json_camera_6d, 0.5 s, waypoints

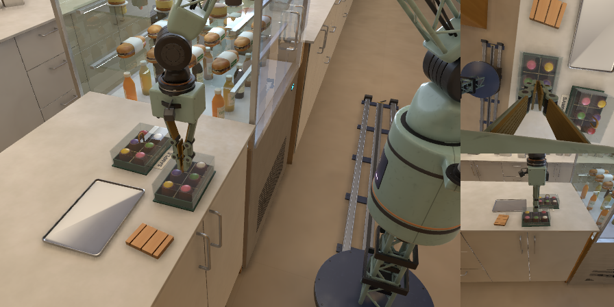R -133 23 1038, -1 79 61, -95 -20 24, 5. Base. Camera 748, 1 -79 -61
{"arm": {"position": [-0.133, 0.023, 1.038], "rotation": [-0.314, 0.579, -0.752, -0.949, -0.199, 0.243], "gripper": 0.005}, "base": [0.000, 0.000, 0.000]}

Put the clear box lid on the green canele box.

{"arm": {"position": [-0.133, 0.027, 1.041], "rotation": [-0.312, 0.580, -0.753, -0.950, -0.197, 0.242], "gripper": 0.000}, "base": [0.000, 0.000, 0.000]}
